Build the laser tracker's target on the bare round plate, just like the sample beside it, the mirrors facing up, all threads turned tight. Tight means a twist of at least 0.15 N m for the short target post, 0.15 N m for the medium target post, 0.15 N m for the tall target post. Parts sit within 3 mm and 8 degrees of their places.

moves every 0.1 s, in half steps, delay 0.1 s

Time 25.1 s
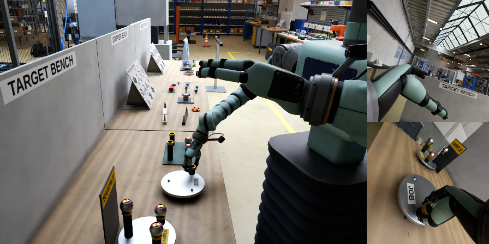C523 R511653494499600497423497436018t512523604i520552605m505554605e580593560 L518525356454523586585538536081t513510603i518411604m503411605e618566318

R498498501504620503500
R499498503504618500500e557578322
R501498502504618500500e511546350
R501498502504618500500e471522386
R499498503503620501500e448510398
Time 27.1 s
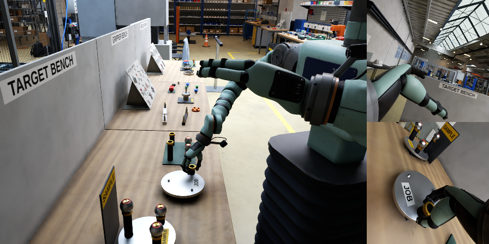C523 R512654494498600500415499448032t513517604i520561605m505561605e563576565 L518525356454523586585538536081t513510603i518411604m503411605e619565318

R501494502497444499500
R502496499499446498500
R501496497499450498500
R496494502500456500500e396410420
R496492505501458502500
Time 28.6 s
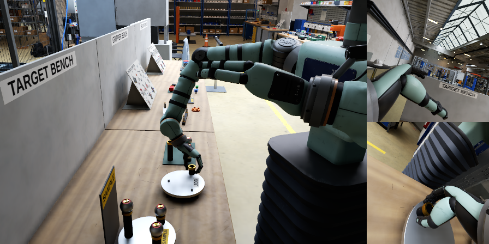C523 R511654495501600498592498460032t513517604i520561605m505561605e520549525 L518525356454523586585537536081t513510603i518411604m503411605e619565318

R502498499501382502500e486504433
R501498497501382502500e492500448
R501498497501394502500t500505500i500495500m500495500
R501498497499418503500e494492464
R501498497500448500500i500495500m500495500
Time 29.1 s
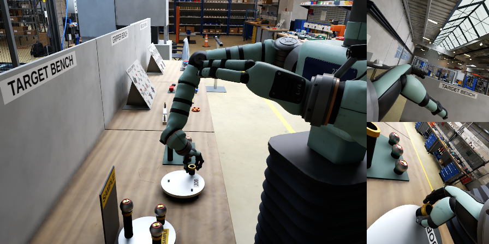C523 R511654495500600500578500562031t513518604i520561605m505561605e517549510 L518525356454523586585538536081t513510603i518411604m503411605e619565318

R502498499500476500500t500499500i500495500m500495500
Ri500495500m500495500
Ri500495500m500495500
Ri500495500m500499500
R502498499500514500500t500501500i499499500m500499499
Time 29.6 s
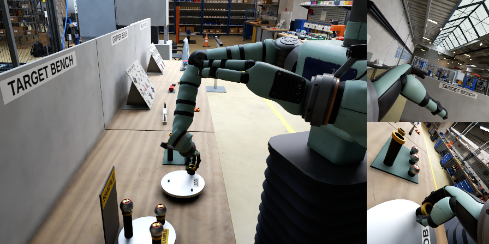C523 R511654495500600500562500579022t513519604i520553605m505554606e517548508 L518525356454523586585538536081t513510603i518411604m503411605e619565318

R502498499500538500500t500508499i499497499m500496498
R502498499500566500500t501514497i498494498m500493497
R502498499498594501500t501514496i499493497m499492497
R503498501498612501500t501511498m499494498
R503498501498616501500t501509498
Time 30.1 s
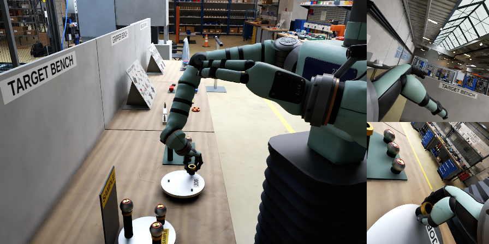C523 R512654494500600500591500540019t513521604i520552606m506553605e518552515 L518525356454523586585538536081t513510603i518411604m503411605e619565318

R502496499498616501500t501511498m500494498
R502498499498616501500t502513497i498493498m500493497
R502498499498616501500t502515496i498492498m500492497
R500496500498618501500
R500498500498618501500m500493497
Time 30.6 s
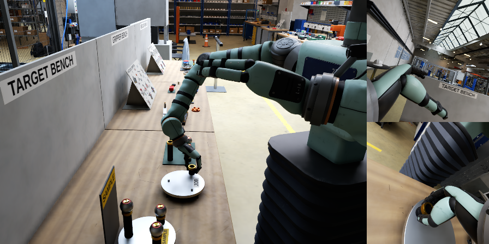C523 R512654494500600501583501444018t512521604i520552605m505552605e527555538 L518525356454523586585538536081t513510603i518411604m503411605e619565318

R500498500498616501500
R500498500498616501500
R500498500498616501500
R500496500498616501500
R500496500499618503500
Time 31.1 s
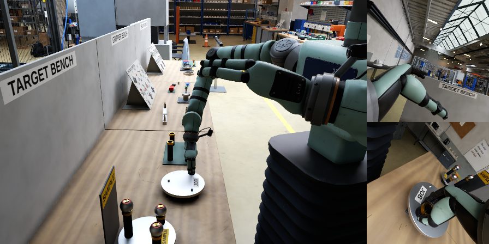C523 R511654494501600501475501403018t513521604i520552605m506552605e537551553 L518525356454523586585538536081t513510603i518411604m503411605e619565318

R500496500501618502500
R501498502501616502500
R501498502501616502500
R501496502501616502500e496564472
R501498502503616501500
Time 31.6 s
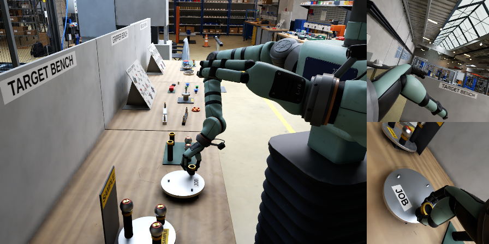C523 R510654494501600499402500482018t513520604i520551605m506551605e537558552 L518525356454523586585538536081t513510603i518411604m503411605e619565318

R503498501503614501500e506582462
R503496501503602501500e530596472
R503496496501578502500e563616481
R501496493501560502500e606646473
R501496497501556502500t505515496i499494498e634660440
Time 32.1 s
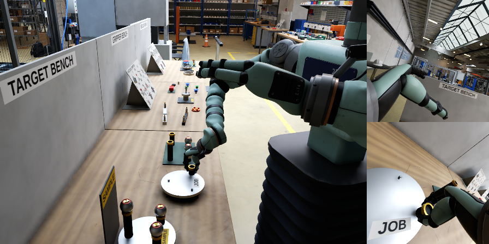C523 R510654494500600499430501572018t510521604i520551605m506552605e544581545 L518525356454523586585537536081t513510603i518411604m503411605e619565318

R503496501501558502500t504508498i499497499m500495498
R503496501504558503500t501500500i500500499m500499500
R505498502504536503500t499499500i500501500m500501500e576562398
R505498502503490501500t499498500i500502500e539518479
R501498502501442502500t499498500i500502500m500501499e509486554
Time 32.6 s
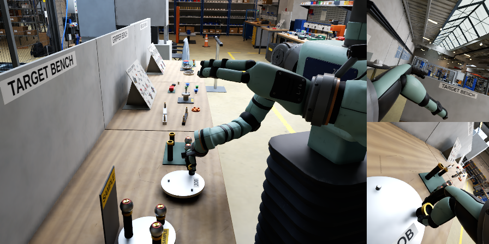C523 R511654495501600499472501596021t511520604i520552605m506554606e573613522 L518525355454523586585538536081t513510603i518411604m503411605e619565318

R500496500499406503500t499497500i500502500m500502500
R501496502499388503500t501495500i500508500m500507500
R503498501500382500500t502497500m500507500
R501498497499382498500t502500500m500505500
R501496497497382499500e455380584
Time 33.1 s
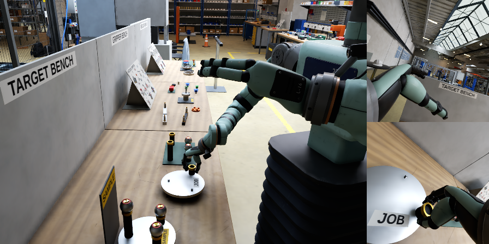C523 R510654495500600501415499552029t511516604i520557605m506559605e567597549 L518525356454523586585538536081t513510603i518411604m503411605e619565318

R503494496497380499500i500501500
R505494497498380497500
R505494497496388497500e441398512
R503494501496404500500
R503494501497414499500
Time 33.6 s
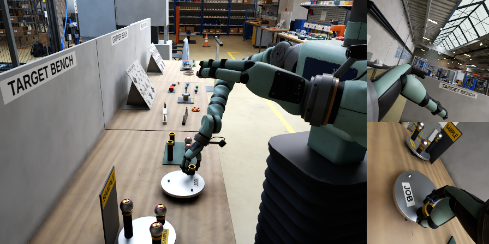C523 R511654493500600501422501438032t512517604i520561605m506562605e554568563 L518525356454523586585538536081t513510603i518411604m503411605e619565318

R503496496497418499500
R497494499498420501500e395412414
R497492504500420500500
R502494503502408499500e426454399
R503494501502392499500e445480409
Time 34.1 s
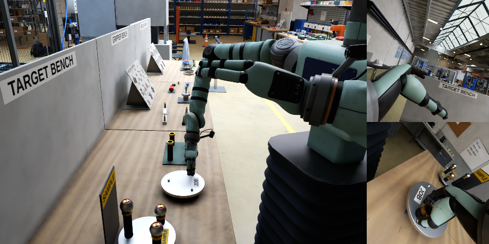C523 R511654493499600499481499402032t512517604i520561605m506562605e531547547 L518525356454523586585538536081t513510603i518411604m503411605e619565318

R503494501503384498500e461510426
R505500504503380498500e478526444
R503496505504380500500e478526439
R500498504503382501500e477522430
R500500500503382501500e481518428
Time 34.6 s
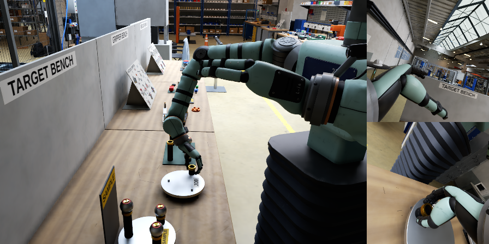C523 R512653494500600499582499443032t512517604i520561605m506562605e521548529 L518525356454523586585538536081t513510603i518411604m503411605e619565318

R499496498503382501500
R500496500503382501500e487502434
R500496500501380502500i500499500m500499500e491498446
R498496501501396502500t500505500i500495500m500495500e493492454
R500496500501422502500e496496472
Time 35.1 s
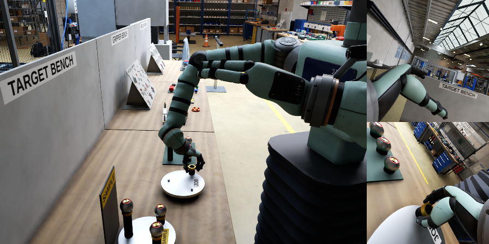C523 R512654495500600499587500549032t512517604i520561605m506562605e518550513 L518525356454523586585537536081t513510603i518411604m503411605e619565318

R500498500501452502500i500495500m500495500
R500498500500478500500t500499500i500495500m500495500
R502498499500494500500i500495500m500495500
Ri500495500m500495500
Rt500501500i500499500m500499500
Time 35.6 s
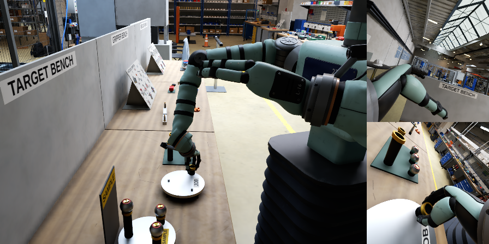C523 R511653495500600500562500579023t512519604i520554606m506555606e517549509 L518525356454523586585538536081t513510603i518411604m503411605e619565318

Rt501508499i499497499m500497498
R500498500t501514497i499494498m499494497
R500498500500504500500t502517496i498492497m499492496
R501498502500524500500t501515496
R503498501500552500500t502515496i498490497m500491497
R503498501500582500500i499490497
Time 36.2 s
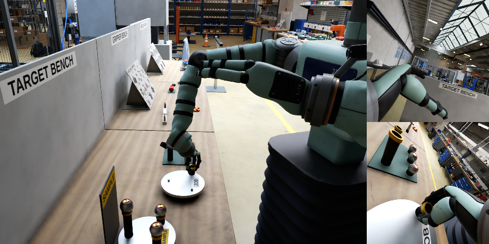C523 R511654494500600500568500574018t512522604i520553605m505553605e517549510 L518525356454523586585538536081t513510603i518411604m503411605e619565318

R503498501500606500500
R502498499498614501500t501515496
R502498499498616501500
R502498499498616501500
R502498499500616500500
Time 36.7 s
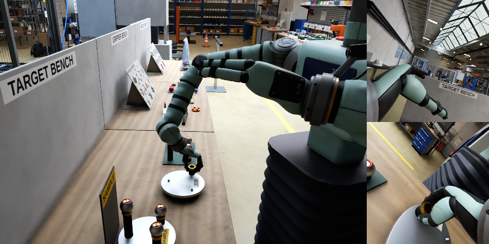C523 R511654494500600500599500485018t512522604i521553605m506552605e522555527 L518525356454523586585538536081t513510603i518411604m503411605e619565318

R499498498500616500500
R499498498498616501500
R499498498499618503500
R499498498499618503500
R499498498498616501500
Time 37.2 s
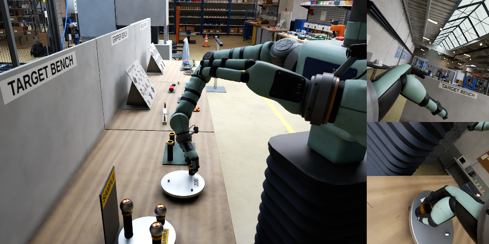C523 R511654494501600501541501409018t512522604i521552605m506552605e533554549 L518525356454523586585538536081t513510603i518411604m503411605e619565318

R499498498498616501500
R497496499499616503500e498484501
R497496499499616503500t502517495i498493497m500494497
R499498503501616502500i498494498m500496498e502530495
R501498502500616500500
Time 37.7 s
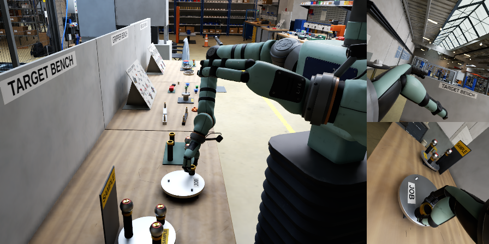C523 R510654494500600500435500424018t512520605i521551605m505550605e537551553 L518525356454523586585538536081t513510603i518411604m503411605e619565318

R501498502500616500500e495558475
R501498502503616501500
R500498500503616501500
R500498500501612502500e515588464
R501498497501590502500e543604479
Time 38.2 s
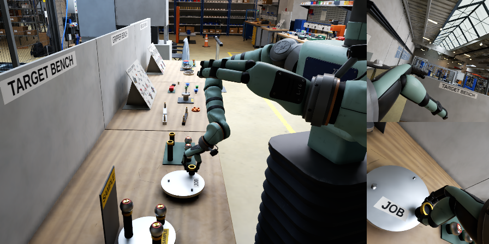C523 R511654495500600499403501526018t512521604i520552605m506551605e536567547 L518525356454523586585538536081t513510603i518411604m503411605e619565318

R501496493500566500500e588634481
R499496494500558500500t506517496m499493498e626658460
R500496500501558502500t506513497i499494498m499493498e637654422
R501498502502558503500t502505499i500498499m500497499
R503498501503554501500t498500500i500501500m501500500e594586377
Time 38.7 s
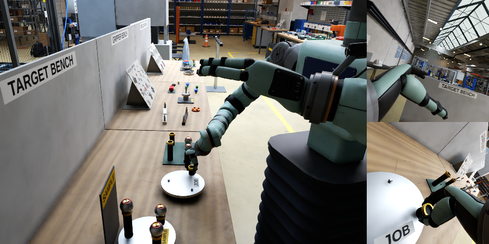C523 R510653494501600499452501587018t510522604i520551605m505554606e561603536 L518525357454523586585538536081t513510603i518411604m503411605e619565318

R504500503503514501500t498499499i500502500m501501499e556538437
R502500504501466502500t499498499i500502500m500501499e523500521
R499498503499424503500t499498500i500502500m500502500e498470591
R500498504499396503500t500495500i500506500m500506500
R502498503500384500500t502495501i500507500m500506500
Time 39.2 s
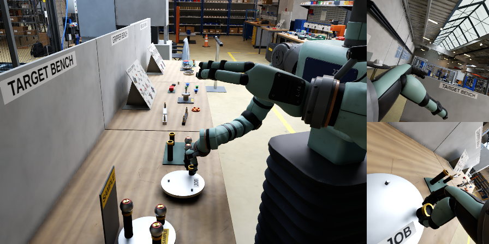C523 R510654494500600500445500584023t509519604i520554605m506556605e574610531 L518525355454522586585537536081t513510603i518411604m503411605e619565318

R503498501499382498500t504496500i500506500
R501498497496382497500t503500500e451376598
R500496496496382497500t502502500
R501496497497382499500
R501496497497382499500e446394526
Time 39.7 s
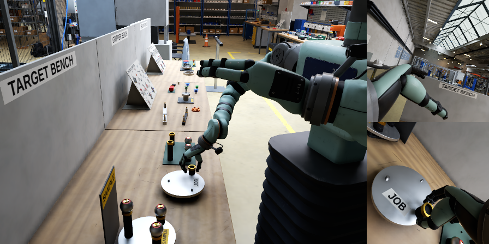C523 R510654494500600501400500499034t512515604i520561605m506562605e561581560 L518525356454523586585538536081t513510603i518411604m503411605e619565318

R502494499497394499500
R501494502496410497500
R502494499496418497500
R498494496497420499500
R496492500498420501500e403422407
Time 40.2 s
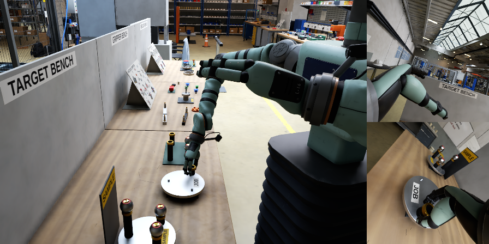C523 R511655493500600500453500412032t512517604i520561605m506562605e543557558 L518525356454523586585538536081t513510603i518411604m503411605e619565318

R496492502500416500500e422444404
R503494501502400499500e434472402
R503496501502386499500e453496414
R504494503503382498500e470516434
R504496503503382498500e479532445
